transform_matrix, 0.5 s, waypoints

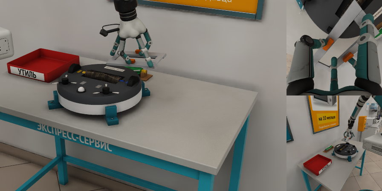R 625 -135 1050, 22 -6 -97, 98 1 22, 61, tips 0 -43 145, 100 -33 140, 27 50 147, -9 13 137, -100 -33 140. Base. Camera -336 -1115 1561, 64 63 -44, 71 -71 1
matrix: -0.001 0.976 0.220 0.625 0.998 0.014 -0.056 -0.135 -0.058 0.219 -0.974 1.050; gripper: 0.061; thumb: 0.000 -0.043 0.145; index: 0.100 -0.033 0.140; middle: 0.027 0.050 0.147; ring: -0.009 0.013 0.137; little: -0.100 -0.033 0.140
base: 0.000 0.000 0.000

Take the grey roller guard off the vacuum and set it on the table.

matrix: 0.009 0.962 0.272 0.665 0.993 0.024 -0.118 -0.255 -0.120 0.271 -0.955 1.047; gripper: 0.046; thumb: 0.000 -0.010 0.130; middle: 0.010 0.003 0.130; ring: -0.010 0.013 0.137
